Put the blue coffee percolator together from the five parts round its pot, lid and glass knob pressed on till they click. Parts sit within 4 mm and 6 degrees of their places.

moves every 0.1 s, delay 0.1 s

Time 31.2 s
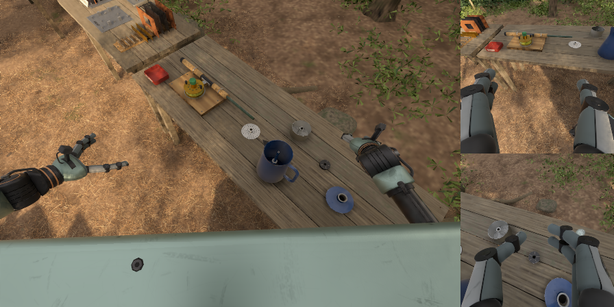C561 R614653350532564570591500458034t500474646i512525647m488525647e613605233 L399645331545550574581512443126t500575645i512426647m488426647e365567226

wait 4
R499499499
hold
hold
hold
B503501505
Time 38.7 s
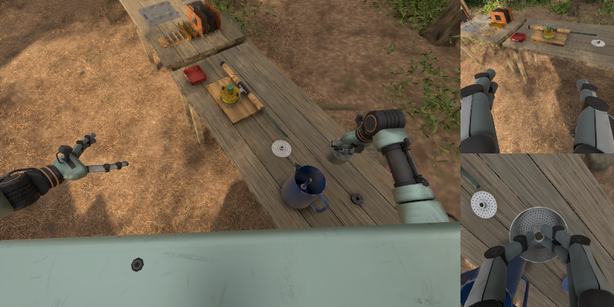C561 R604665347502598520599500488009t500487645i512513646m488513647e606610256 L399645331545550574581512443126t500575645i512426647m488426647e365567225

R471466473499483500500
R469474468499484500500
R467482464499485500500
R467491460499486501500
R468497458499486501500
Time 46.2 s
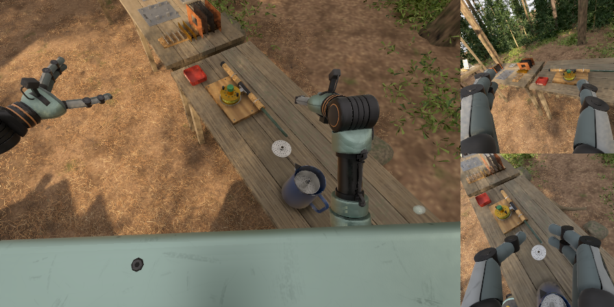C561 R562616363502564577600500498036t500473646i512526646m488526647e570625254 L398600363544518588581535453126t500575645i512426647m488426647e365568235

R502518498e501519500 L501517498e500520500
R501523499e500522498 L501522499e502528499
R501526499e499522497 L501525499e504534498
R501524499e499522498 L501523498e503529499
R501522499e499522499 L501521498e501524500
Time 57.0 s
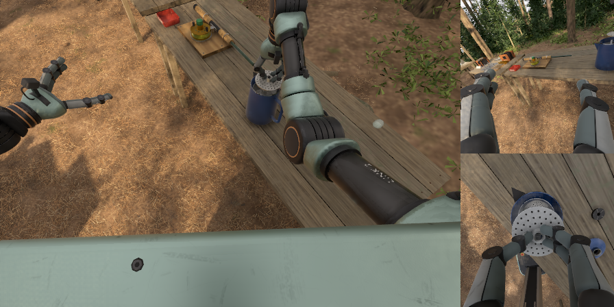C561 R533620391500599515600500498011t500485644i512512645m488515646e544589308 L398600362544518588581535453126t500575645i512426647m488426647e365568234

R501500500
R501503502499500500500
R500507507499500499500
R499509510499500499500
R498512509498500499500
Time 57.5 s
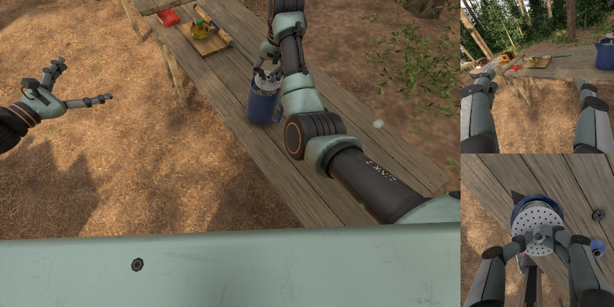C561 R532623394501599513600499498011t500485644i512512645m488515646e544586310 L398600362544518588581535453126t500575645i512426647m488426647e365568234

R499514507t500511496m500489496
R500514504500500499500
R501514501
R501512499500500500500
R501512498
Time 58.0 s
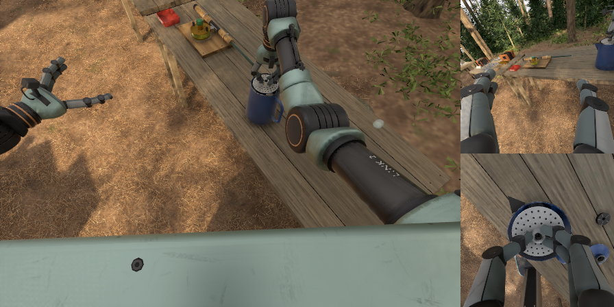C561 R531630397502599512600498498011t500485645i512512645m488515646e544583312 L398600362544518588581535453126t500575645i512426647m488426647e365568234

R501510499
R501509498
R502506498
R501503499t500510496i500494498
R501500499
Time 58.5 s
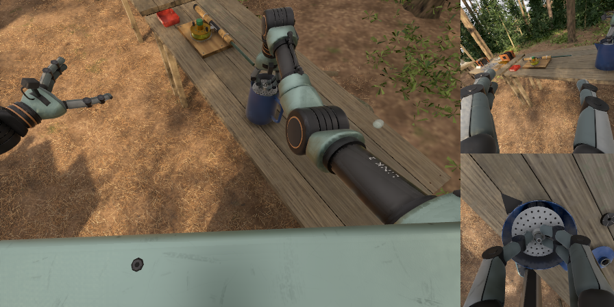C561 R532635397502599511600498497011t500485645i512512645m488515646e544584311 L398600362544518588581535453126t500575645i512426647m488426647e365568234

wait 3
Rt500505498i500497499m500495498
R501499499t500499500i500499500m500499500
Rt500499500i500502500m500501500
R501498499t500498500i500503500m500503500
R501497498t500498500i500503500
R501494498
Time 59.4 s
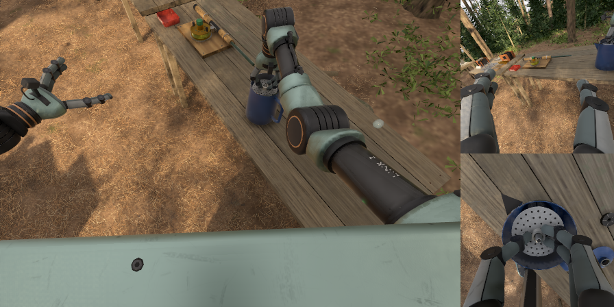C561 R532634397502599511600498497017t500482645i512515646m488517646e544584312 L398600362544518588581535453126t500575645i512426647m488426647e365568234

R501486499
R501477499i500502500
R501471499t500499500m500501500
R501471498i500502500
R501476499t500499500
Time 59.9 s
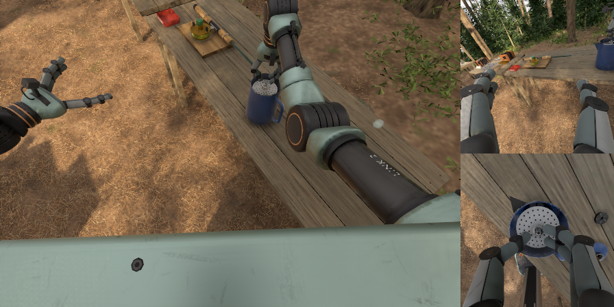C561 R532623397502599512600498497020t500481645i512518646m488519646e544582313 L398600362544518588581535453126t500575645i512426647m488426647e365568234

R501484499i500502501
hold
Rt500499500
R502499498
hold
hold
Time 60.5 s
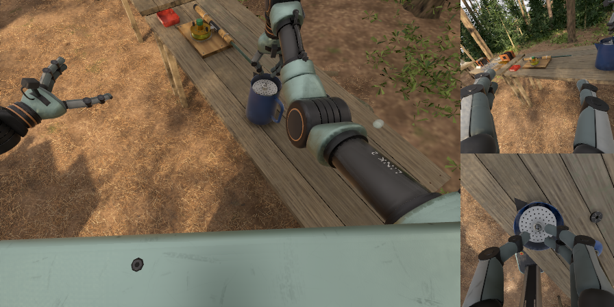C561 R532620397502599511600498498022t500480645i512520647m488519646e544581313 L398600362544518588581535453126t500575645i512426647m488426647e365568234

hold
hold
R506500501502501500500t500491501i500509500m500510501
R512500503504502500500t500484501i500517500m500517501
R523501507508504500500i500515500m500515500
R533501509512506500500
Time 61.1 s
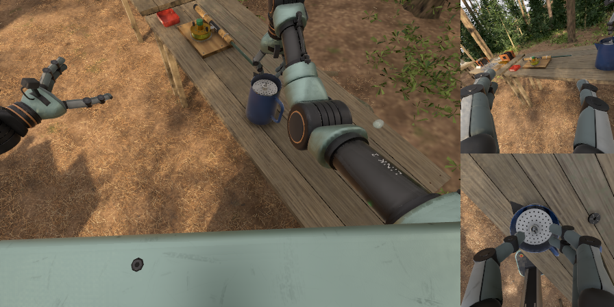C561 R535620398503599515600498495045t500468646i512530647m488530647e545582313 L398600362544518588581535453126t500575645i512426647m488426647e365568234

R543503508514508499500
R549505505516510497500
R549509498516510495500t500499499m500501500
R549515491516509493500
R545522483514507493500
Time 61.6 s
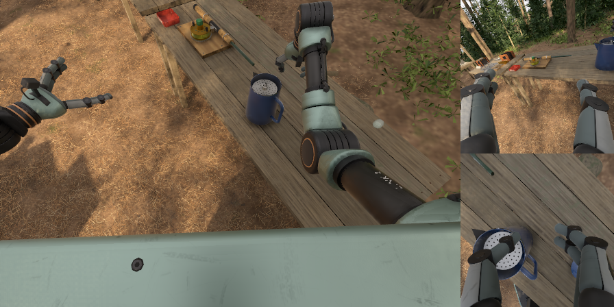C561 R557623401511591539598497480055t500463646i512536647m488536646e554596305 L398600362544518588581535453126t500575645i512426647m488426647e364568234

R543528475514506494500
R538530469513505495500
R535529464512504494500
R532526458511502492500
R529522453510501491500
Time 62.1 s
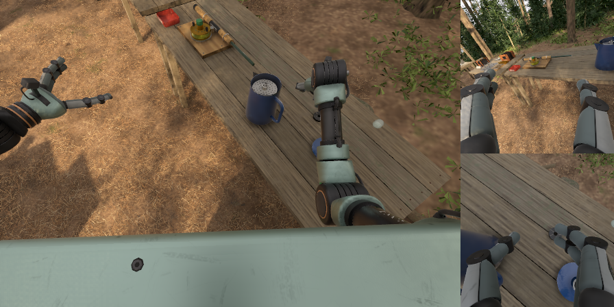C561 R577637388525578558595492470056t500463645i512536647m488536646e565616282 L398600362544518588581535453126t500575645i512426647m488426647e364568234

R523520450508500492500
R520521448506499492500
R516521449505498494500
R515524450503497496500
R513524453502498497500
